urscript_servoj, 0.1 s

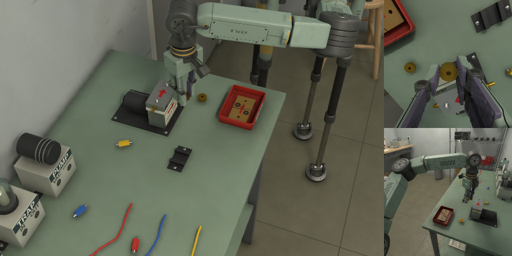R joints 5 115 84 88 65 97 -137, 540 -421 123, 0 0 -100, 66 -75 -1, 24. Torso joints 588. Base. Camera 1483 -398 1057, -66 0 -75, 1 100 -2
servoj([0.0909, 2.0100, 1.4629, 1.5328, 1.1278, 1.6872, -2.3896])
rq_move(203)
set_torso([0.588])
set_base([0.000, 0.000, 0.0000])

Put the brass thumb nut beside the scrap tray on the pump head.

servoj([0.2321, 2.0447, 1.5238, 1.3513, 1.1090, 1.7126, -2.5447])
rq_move(209)
set_base([0.000, 0.000, -0.0001])
